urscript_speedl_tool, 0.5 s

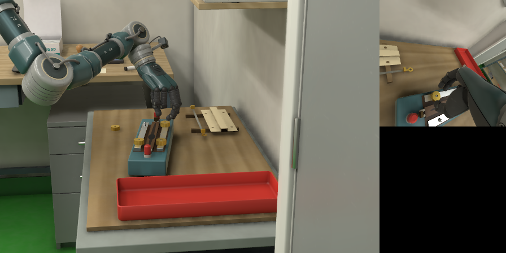R -66 521 1633, 0 100 0, 74 0 -67, 30, tips 15 25 124, 23 70 125, 6 70 125, -10 40 66, -21 39 59. Base. Camera 623, 0 32 95, 100 0 0

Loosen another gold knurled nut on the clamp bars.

speedl(in_tool([0.003, 0.002, 0.019, 0.00, 0.00, 0.00]), a=5)
rq_move(164)
set_thumb([0.000, 0.000, 0.000])
set_index([0.000, 0.000, 0.000])
set_middle([0.000, 0.002, 0.001])
set_ring([0.000, 0.000, 0.000])
set_little([0.000, 0.000, 0.000])
set_base([0.000, 0.000, 0.000])
